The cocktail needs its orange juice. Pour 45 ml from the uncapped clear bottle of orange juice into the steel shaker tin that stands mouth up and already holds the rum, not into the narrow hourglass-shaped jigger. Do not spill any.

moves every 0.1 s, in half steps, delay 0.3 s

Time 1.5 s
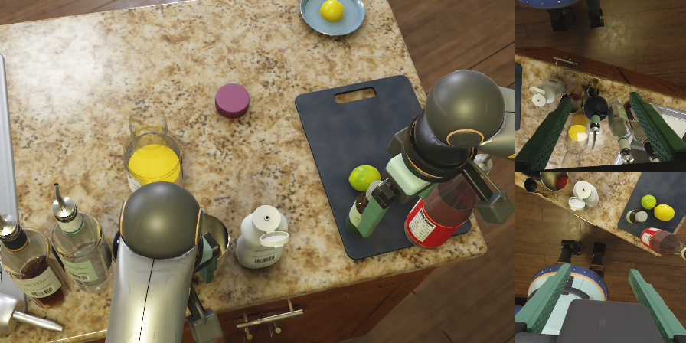C564 R557681325499600500582501557080e622648314 L491690299500600500417500444080e487650230

hold
L502502506502498496500
L505506514507496490500e476514505
L507510524511492483500e460524506
L508514530513488477500e456530506
L512516539516484471500e458530502
L516516543518482467500
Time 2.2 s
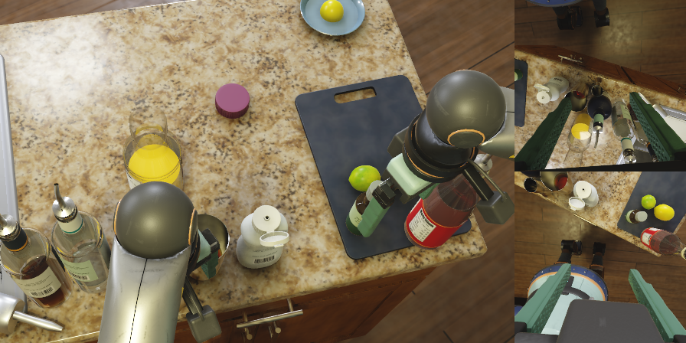C564 R557681324499600500582501557080e622648314 L492691301505600503419506442080e484651230

L516514545520482467500
L514514545520484467500
L514512545518484465500
L514512547518482465500
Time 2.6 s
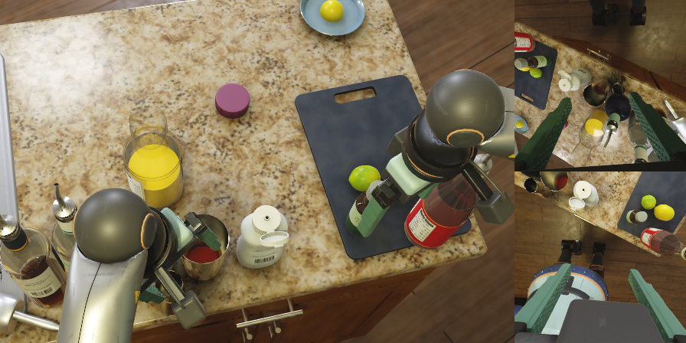C564 R557681325499600500582501557080e622648314 L495694309526595516430530435080e476657231

L512512547518482465500e471528488
L512510545520482465500
L512510545520480467500
L512510545518480467500
